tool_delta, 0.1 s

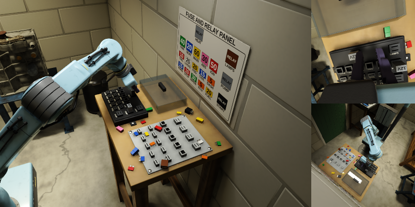R -90 564 812, 42 89 17, 37 0 -93, 24. Base. Camera 1509, 0 63 78, 100 0 0

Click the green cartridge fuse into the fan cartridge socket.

R516529520499474501500 B500500500
